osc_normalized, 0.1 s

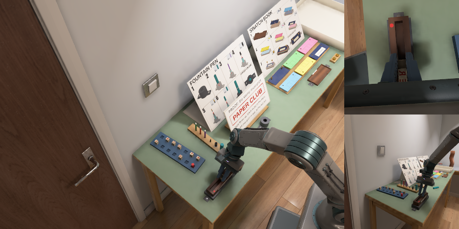R 527 40 63, 12 46 -88, 97 -26 -1, 15. Base. Camera 350 627 1389, 33 -48 -81, -88 -47 -7

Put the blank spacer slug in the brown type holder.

[0.000, 0.000, 0.000, 0.000, 0.000, 0.000, 0.51, 0.000, 0.000, 0.000]
